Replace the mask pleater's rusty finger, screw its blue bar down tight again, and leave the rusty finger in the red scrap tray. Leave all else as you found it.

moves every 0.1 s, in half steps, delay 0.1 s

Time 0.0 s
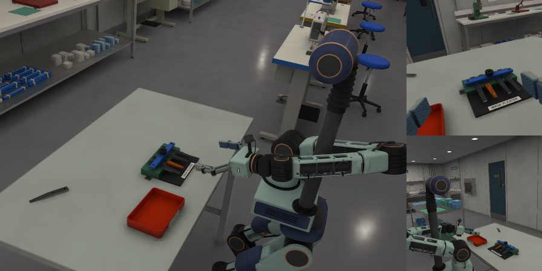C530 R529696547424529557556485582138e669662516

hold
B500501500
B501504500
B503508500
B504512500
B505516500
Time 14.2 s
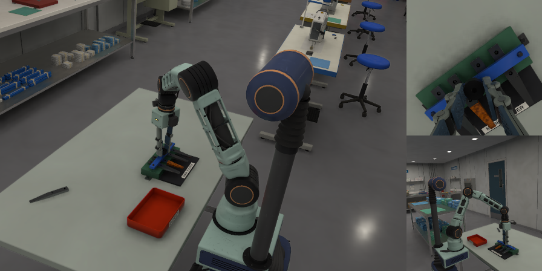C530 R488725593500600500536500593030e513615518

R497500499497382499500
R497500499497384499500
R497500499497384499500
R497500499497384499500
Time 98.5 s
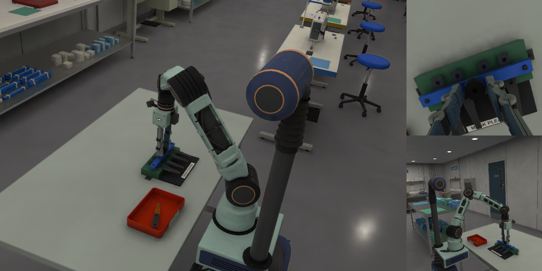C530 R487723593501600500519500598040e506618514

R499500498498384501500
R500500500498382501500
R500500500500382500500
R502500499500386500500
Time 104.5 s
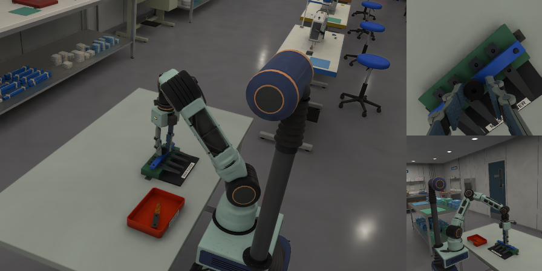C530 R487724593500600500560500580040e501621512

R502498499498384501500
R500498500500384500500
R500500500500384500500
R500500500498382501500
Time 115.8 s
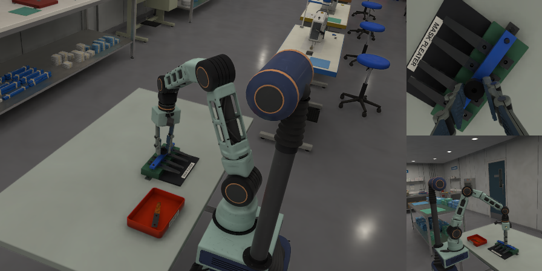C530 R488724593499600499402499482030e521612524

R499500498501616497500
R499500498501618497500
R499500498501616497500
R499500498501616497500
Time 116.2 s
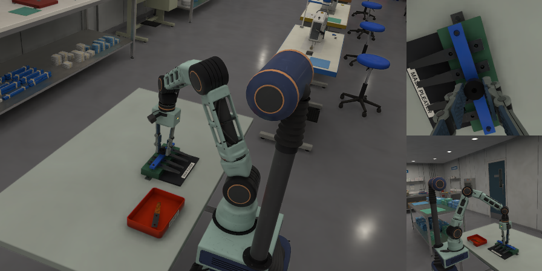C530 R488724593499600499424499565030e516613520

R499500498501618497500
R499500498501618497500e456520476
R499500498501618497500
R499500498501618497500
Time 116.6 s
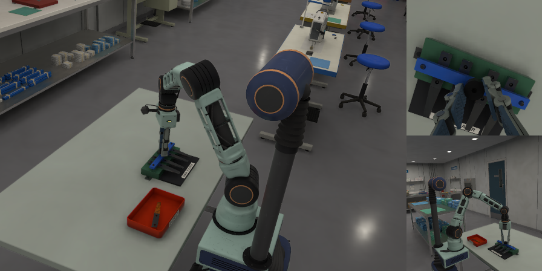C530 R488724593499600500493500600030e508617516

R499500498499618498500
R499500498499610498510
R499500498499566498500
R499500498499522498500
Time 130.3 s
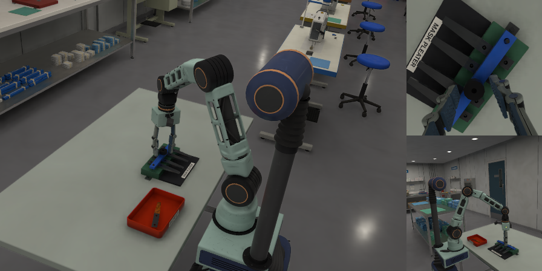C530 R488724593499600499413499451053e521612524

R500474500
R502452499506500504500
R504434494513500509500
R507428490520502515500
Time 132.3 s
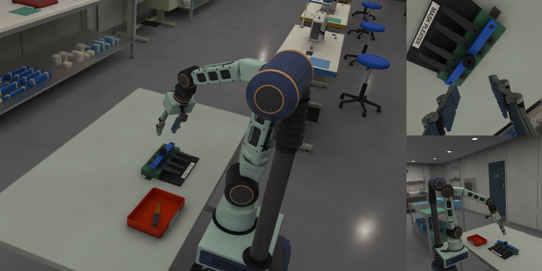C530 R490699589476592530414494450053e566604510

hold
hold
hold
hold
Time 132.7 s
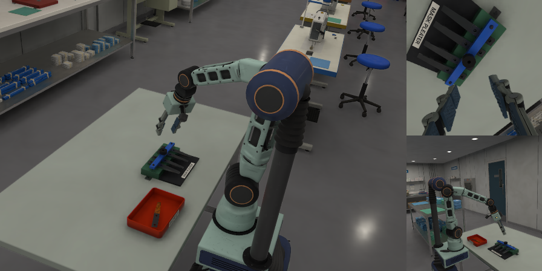C530 R490699589476592530414494450053e566604510

done
